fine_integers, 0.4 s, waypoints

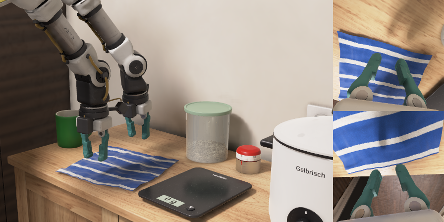R 419 121 70, 0 0 -100, 85 -53 0, 26. L 521 285 70, 7 12 -99, 85 -53 0, 26. Camera 533 -979 468, 5 96 -26, 100 -5 1
41941,12143,7034,27431,15242,-22,2568,52063,28539,6998,-26749,-14901,-1896,2565

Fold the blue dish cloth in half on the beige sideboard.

42081,12231,1526,27430,15242,-19,2568,52007,28459,1551,-26747,-14905,-1886,2565
